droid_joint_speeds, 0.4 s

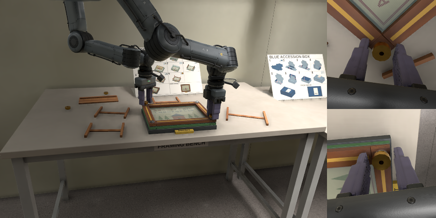R joints 25 24 -21 62 -71 -59 -91, 487 -298 65, 1 -1 -100, -17 -99 1, 38. L joints -3 -8 -52 82 69 -82 93, 286 -31 65, 0 0 -100, -94 -34 0, 38. Torso joints 638. Base. Camera -173 -1092 485, 43 82 -37, 89 -46 3

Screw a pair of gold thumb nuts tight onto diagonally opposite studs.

[0.04, 0.02, -0.07, -0.03, -0.02, 0.06, -0.24, 1.00, 0.00, 0.01, 0.00, 0.01, -0.03, 0.00, 0.33, 1.00, 0.001, 0.000, 0.000, 0.000]
